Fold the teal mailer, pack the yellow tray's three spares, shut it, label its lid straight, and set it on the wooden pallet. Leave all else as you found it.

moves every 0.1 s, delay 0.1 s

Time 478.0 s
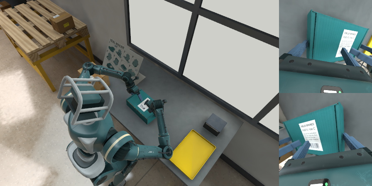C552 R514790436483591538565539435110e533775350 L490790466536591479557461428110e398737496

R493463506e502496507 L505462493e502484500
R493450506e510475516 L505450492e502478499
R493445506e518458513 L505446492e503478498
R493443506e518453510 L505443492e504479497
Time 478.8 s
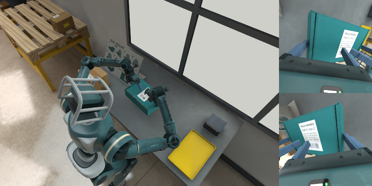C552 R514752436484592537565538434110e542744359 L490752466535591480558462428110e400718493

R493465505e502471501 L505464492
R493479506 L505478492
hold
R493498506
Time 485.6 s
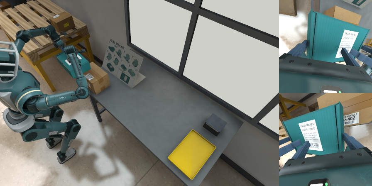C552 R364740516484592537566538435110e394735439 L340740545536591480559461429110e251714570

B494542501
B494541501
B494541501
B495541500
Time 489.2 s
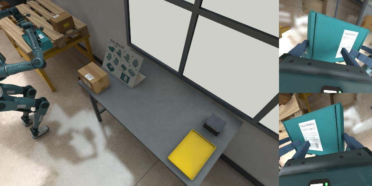C552 R266740587483592537567538436110e297735511 L242740616536591480560461430110e152714641

B498512500
B499510501
B499509501
B499508500
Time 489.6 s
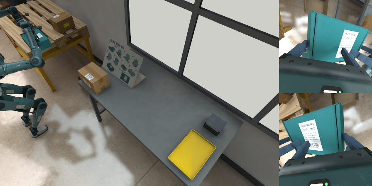C552 R262740590483592537567538436110e293735514 L238740619536591480560461430110e148714643

B499506500
B499505500
B499503500
B500502500
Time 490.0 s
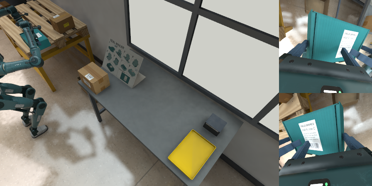C552 R260740591483592537567538436110e291735515 L236740620536591480560461430110e146714644

hold
B500502500
B500504500
B500507500
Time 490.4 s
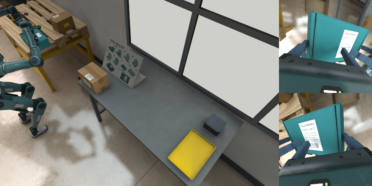C552 R259740592483592537567538436110e290735516 L235740621536591480560461430110e145714645

B500509500
B500512500
B500515500
B500518500
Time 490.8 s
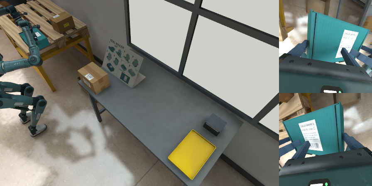C552 R256740595483592537567538436110e287735519 L232740624536591480560461430110e142714648

B500521500
B500523500
B500525500
B500527500
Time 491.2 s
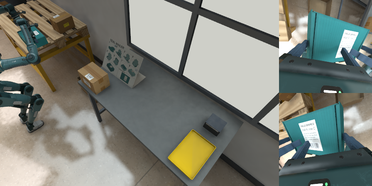C552 R249740602483592537567538436110e280735526 L225740631536591480560461430110e135714655

B500529500
B500531500
B500533500
B500535500
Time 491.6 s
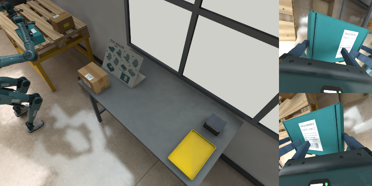C552 R239740611483592537567538436110e270735535 L215740640536591480560461430110e125714664

B500536500
B500537500
B500538500
B500539500
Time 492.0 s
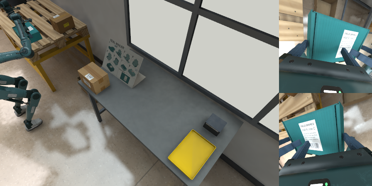C552 R228740622483592537567538436110e259735546 L204740651536591480560461430110e114714675

B500540500
B500540500
B500540500
B500540500
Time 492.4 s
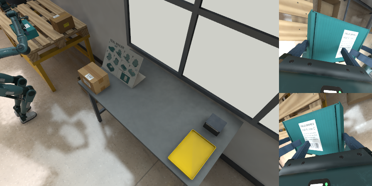C552 R215740634483592537567538436110e246735557 L191740663536591480560461430110e101714687

B500540500
B500540500
B500540500
B500539500
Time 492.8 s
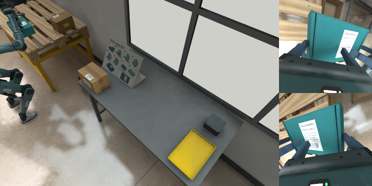C552 R203740646483592537567538436110e234735569 L179740674536591480560461430110e089714699

B500537500
B500536500
B500535500
B500533500
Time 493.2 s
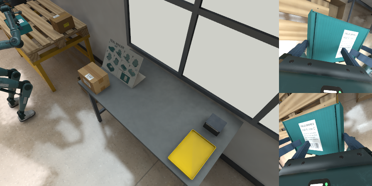C552 R191740656483592537567538436110e222735580 L167740685536591480560461430110e077714709

B500531500
B500530500
B500528500
B500526500
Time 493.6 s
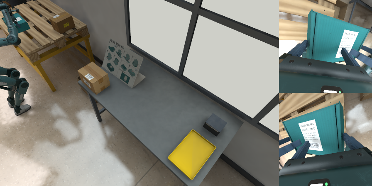C552 R182740665483592537567538436110e213735589 L158740694536591480560461430110e068714718

B500523500
B500520500
B500518500
B500516500
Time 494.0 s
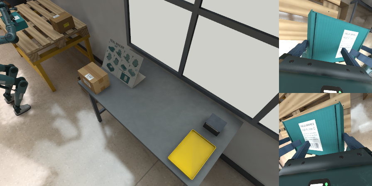C552 R175740671483592537567538436110e206735595 L151740700536591480560461430110e061714724

B500513500
B500510500
B500507500
B500504500
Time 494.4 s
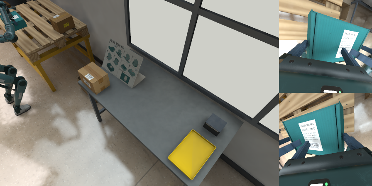C552 R172740675483592537567538436110e203735598 L148740703536591480560461430110e058714728

hold
hold
hold
hold
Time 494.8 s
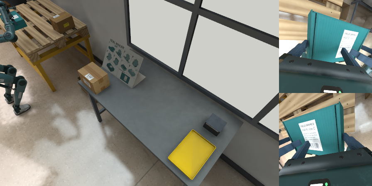C552 R172740675483592537567538436110e203735598 L148740704536591480560461430110e058714728

R493502508 L505501494
R496516518504497503500 L507515504
R498533530 L509532515497499497500
R500545538503496503500 L510545522497498497500
R500550538503496503500 L510550523
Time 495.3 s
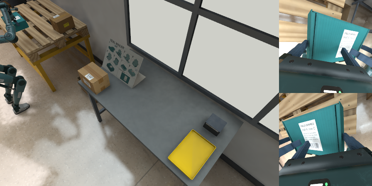C552 R173750682483591536568538437110e201741601 L149749710536591481561462431110e056720730

R498555533504496503500 L509554518497499496500e496526504
R497558526 L508557512
R495558518 L507557504498500497500
R493556511e494527494 L506555498
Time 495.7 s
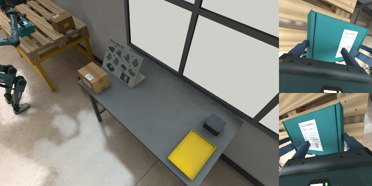C552 R175774692481591536569539439110e199753603 L150773720537591482563461432110e054731731

R492549507503498503500 L505548494
R492538505 L505538492
R492521505 L505522492
R493506505
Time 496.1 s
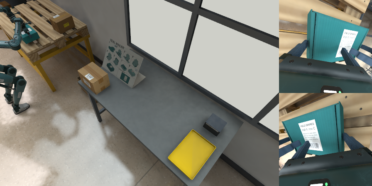C552 R175793693480591536570539440110e197760600 L150793721537591482563462432110e054738731

hold
hold
R492498505 L506498493
R492500505 L506500493
R492502505 L506502493
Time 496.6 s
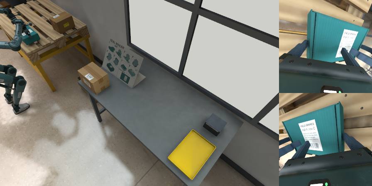C552 R175794693480591536570539440110e197761600 L150794721537591482563462432110e054739731

R493503505 L506503492
R493504505 L506504492
R492504505 L505504492497501497500
R492504505 L505504493
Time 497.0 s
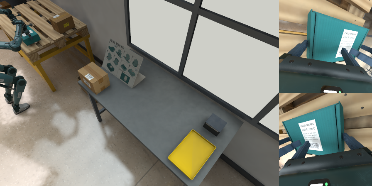C552 R175797693480591536570539440110e197762600 L150796720537591482563461433110e054740731

R492504505 L505504493
R492504505 L506504492
R493504505 L506503492
R493503505 L506503492
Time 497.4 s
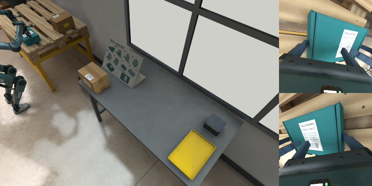C552 R175799693480591536570539440110e196763600 L150799721537591482563461433110e054741731

R492504505 L506504492
R500500500500500500500 L500500500500500500500
hold
hold
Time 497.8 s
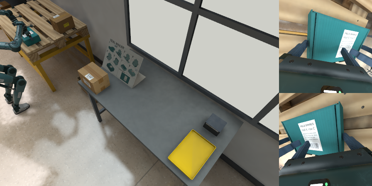C552 R175799693482592535570537439110e196763600 L150799721536592483564463432110e055741731

hold
hold
hold
R506490487502499502500 L487490505498501498500
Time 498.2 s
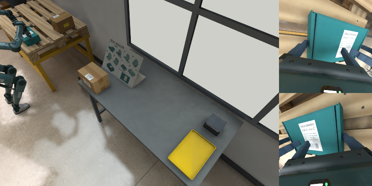C552 R175799693481591536570538440110e196763600 L150799721537591483563462433110e055741731

R511478475503499503500 L474478509497501497500
R506463470 L470463505
R497455472501500501500 L473455496499501499500
R493452474 L475452493
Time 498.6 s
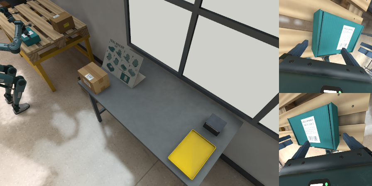C552 R177786682478589539569542442110e201759589 L139785722540590480561458433110e042737731

R493454476e504490494 L476454493e478480498
R494460480e506482493 L479461494
R495469483e507479491 L483469495
R497482490 L491482497
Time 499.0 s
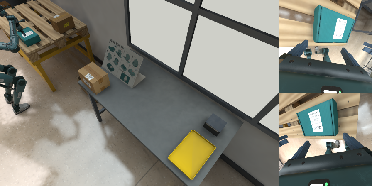C552 R175769673478589539569542441110e203751585 L130768719540589479561458433110e033730731

R499494497
hold
hold
hold
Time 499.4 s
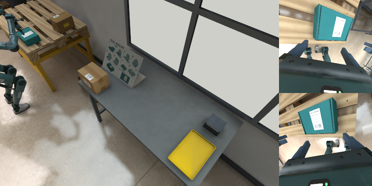C552 R175767672478590539569542441110e204751585 L129766719539589479561458433110e033729731

hold
R500500500 L500500500
hold
hold
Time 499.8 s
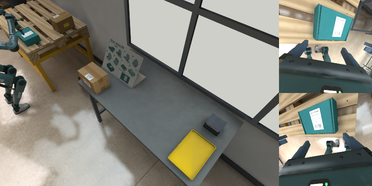C552 R175767672478590539569542441110e204751585 L129766719539590479561458433110e033729731

hold
hold
hold
hold
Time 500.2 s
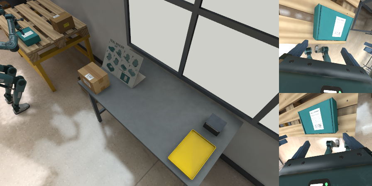C552 R175767672478590539569542441110e204751585 L129766719539590479561458433110e033729731

done
